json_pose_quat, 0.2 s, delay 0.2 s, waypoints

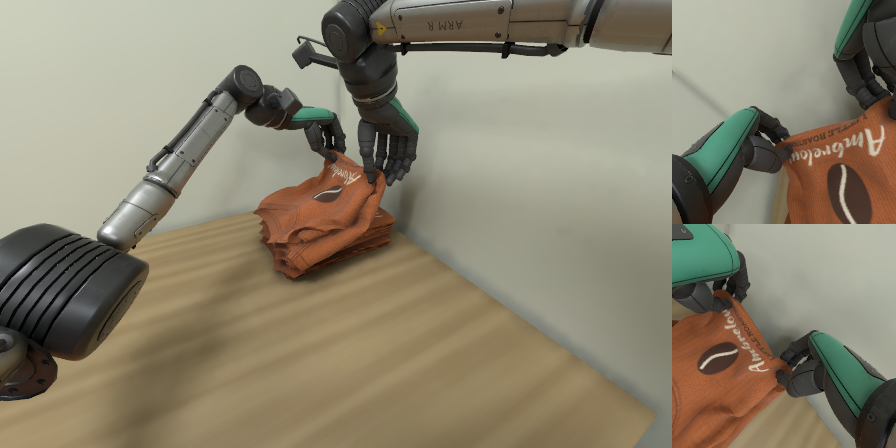R 695 -8 149, -5 10 -99, 83 -55 -10, 2, tips 16 44 122, 21 62 125, 4 60 125, -13 54 122, -28 56 109. L 815 75 151, 27 -29 -92, -69 61 -39, 2, tips 17 -44 121, 22 -62 126, 4 -60 126, -12 -54 122, -27 -56 109. Base. Head 6 8. Camera 270 9 306, 85 10 -51, 10 -99 -4
{"right": {"position": [0.695, -0.008, 0.149], "rotation": [0.057, -0.881, -0.470, -0.001], "gripper": 0.002, "thumb": [0.016, 0.044, 0.122], "index": [0.021, 0.062, 0.125], "middle": [0.004, 0.060, 0.125], "ring": [-0.013, 0.054, 0.122], "little": [-0.028, 0.056, 0.109]}, "left": {"position": [0.815, 0.075, 0.151], "rotation": [0.067, -0.398, 0.895, -0.191], "gripper": 0.002, "thumb": [0.017, -0.044, 0.121], "index": [0.022, -0.062, 0.126], "middle": [0.004, -0.060, 0.126], "ring": [-0.012, -0.054, 0.122], "little": [-0.027, -0.056, 0.109]}, "base": [0.000, 0.000, 0.000], "head": [0.106, 0.141]}

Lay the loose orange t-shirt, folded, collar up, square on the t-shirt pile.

{"right": {"position": [0.695, -0.009, 0.147], "rotation": [0.056, -0.883, -0.467, 0.003], "gripper": 0.000, "thumb": [0.018, 0.063, 0.112], "index": [0.020, 0.047, 0.120], "middle": [0.005, 0.051, 0.122], "little": [-0.027, 0.056, 0.109]}, "left": {"position": [0.816, 0.075, 0.149], "gripper": 0.000, "thumb": [0.018, -0.062, 0.113], "index": [0.021, -0.045, 0.120], "middle": [0.004, -0.052, 0.122], "little": [-0.027, -0.057, 0.109]}}
